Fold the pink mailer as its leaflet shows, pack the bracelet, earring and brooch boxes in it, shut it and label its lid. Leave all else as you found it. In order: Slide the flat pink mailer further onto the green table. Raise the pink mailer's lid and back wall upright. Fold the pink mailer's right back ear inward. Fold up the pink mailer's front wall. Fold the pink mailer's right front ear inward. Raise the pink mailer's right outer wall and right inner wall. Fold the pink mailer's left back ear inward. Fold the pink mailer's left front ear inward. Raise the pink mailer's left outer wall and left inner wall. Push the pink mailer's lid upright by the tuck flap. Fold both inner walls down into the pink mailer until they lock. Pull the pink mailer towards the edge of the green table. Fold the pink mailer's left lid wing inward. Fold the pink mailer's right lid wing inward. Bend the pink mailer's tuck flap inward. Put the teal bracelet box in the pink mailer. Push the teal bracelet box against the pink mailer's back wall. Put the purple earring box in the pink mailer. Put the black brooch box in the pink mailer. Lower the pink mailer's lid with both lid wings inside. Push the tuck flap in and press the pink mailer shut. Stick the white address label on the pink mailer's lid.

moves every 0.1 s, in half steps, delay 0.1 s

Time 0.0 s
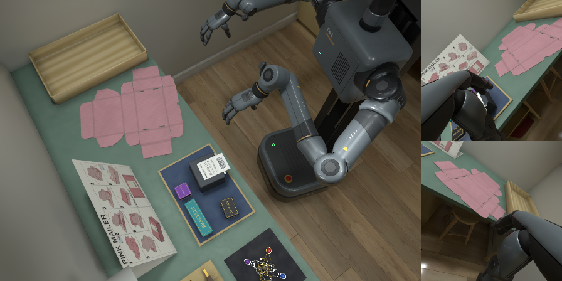C563 R505777521500600500404500471096t517487622i529606624m506607625r482607621e610745561 L526764413501600499596499529096t517513622i529394623m506393625r482393621e589730339

hold
R500504500 L500504500
R500516500e500516500 L500516500e500516500
R500528500e500530500 L500528500e500530500
R500526500e500530500 L500526500e500530500
R500512500e499514502 L500512500
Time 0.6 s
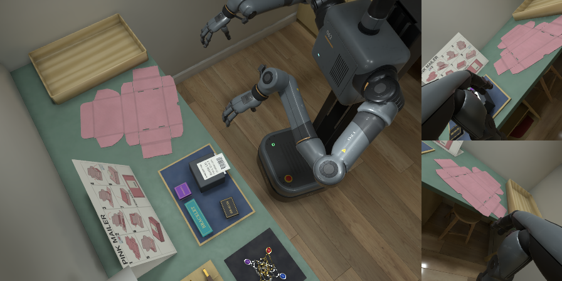C563 R505782521500600500404500471096t517487622i529606623m506607625r482607621e610750561 L525769413501600499596499529096t517513622i529394623m506393625r482393621e589735339

hold
hold
hold
hold
hold
B501500503
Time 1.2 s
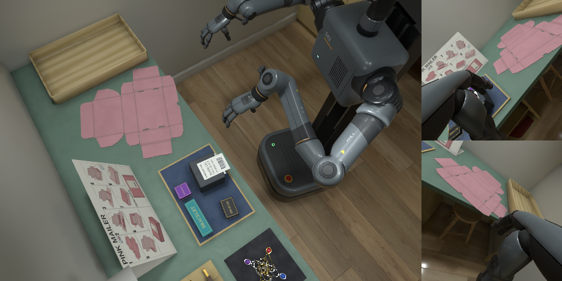C563 R505782521500600500404500471096t517487622i529606624m506607625r482607621e610750561 L526769413501600499596499529096t517513622i529394623m506393625r482393621e589735339

B502500508
B504500516
B506500523
R498500496 B508500530
B510500536
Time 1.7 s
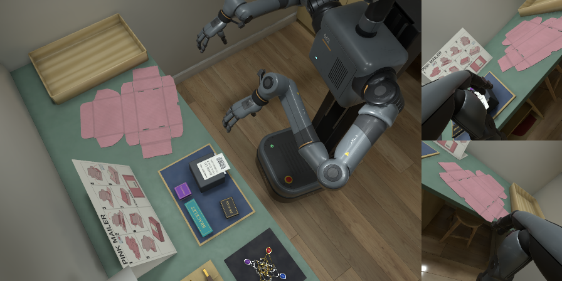C563 R498782511500600500406500465096t517487622i529606624m506607625r482607621e600750558 L526769405501600499594500535096t517513622i529394623m506393625r482393621e593735335

L499500497 B511500543
B513501548
B514501553
R499500497 B516501557
R499500497 L501502498 B517501562
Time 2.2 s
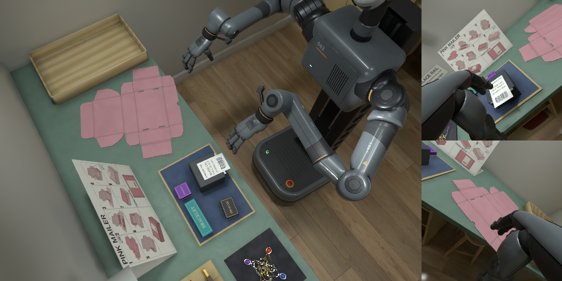C563 R482782481500600500415500448096t517487622i529606624m506607625r482607621e573750546 L530769382501600499585500552096t517513622i529394623m506393625r482393621e609735326

B518501567
L501500498 B519501572
R501498498 B520502575
B521502578
B521502579
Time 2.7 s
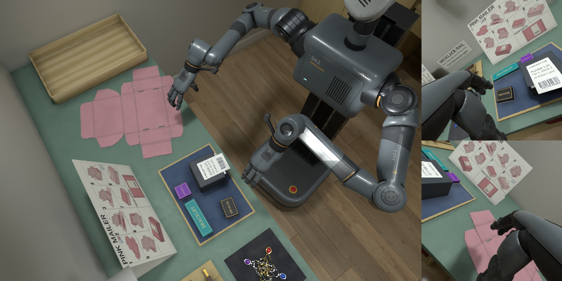C563 R470782432500600500433500426096t517487622i529606623m506607625r482607621e539750520 L543769350501600500567499574096t517513622i529394623m506393625r482393621e635735319

B522502580
B522502582
B523502582
L503500499 B523502582
B522502582
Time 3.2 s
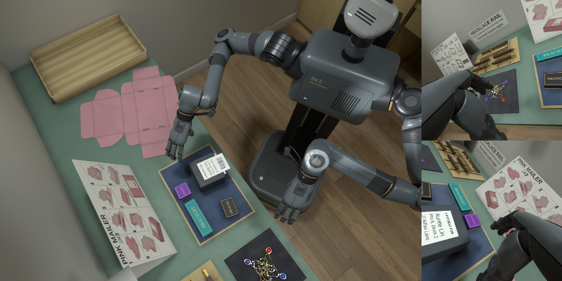C563 R473782375500600500459500409096t517487622i529606623m506607625r482607621e511750480 L568769320501600500541499591096t517513622i529394623m506393625r482393621e665735319

B521502581
B521502579
B521502576
B520502573
L500500500 B519502570
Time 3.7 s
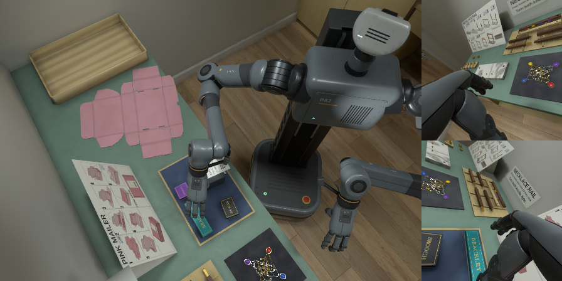C563 R493782323500600501489500401096t517487622i529606623m506607625r482607621e497750436 L600769300501600501511499599096t517513622i529394623m506393625r482393621e693735329

B518502566
B517502562
B516502557
B515501552
R499500502 B513501547
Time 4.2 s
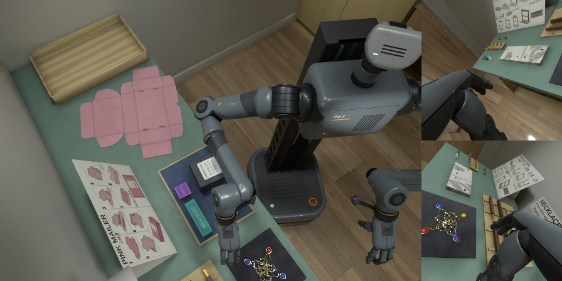C563 R518782289500600500512500401096t517487622i529606623m506607625r482607621e496750399 L628769291501600501488499599096t517513622i529394623m506393625r482393621e712735341

L497500501 B511501542
B509501537
B508501530
B506501523
R497500501 B504501516
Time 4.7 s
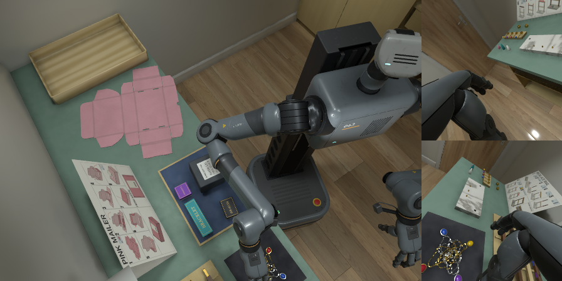C563 R535782273499600500525500403096t517487622i529606623m506607625r482607621e499750380 L644769290501600501475499597096t517513622i529394623m506393625r482393621e720735350

R496500502 L497498501 B502501510
hold
B496501502
B489501501
B483501502
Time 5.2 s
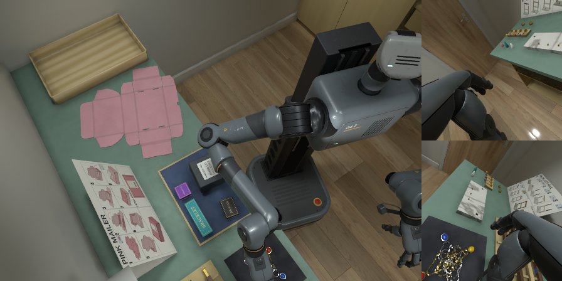C563 R536782274499600501526501403096t517487622i529606623m506607625r482607621e499750380 L644770291501600501474499597096t517513622i529394623m506393625r482393621e720735352

B477501505
B471500508
B465500509
B459500509
B454500508
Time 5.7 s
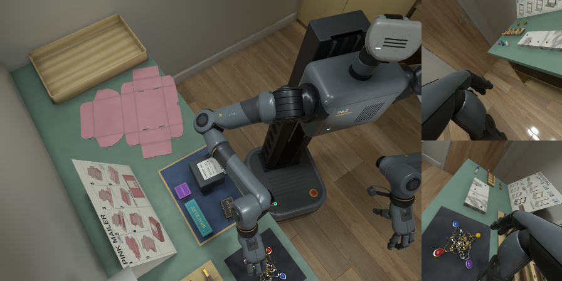C563 R531782291500600500526501403096t517487622i529606623m506607625r482607621e495750397 L639769307501600501474499597096t517513622i529394623m506393625r482393621e716735368

B450499508
B446499508
B442499507
B438499506
B435498506
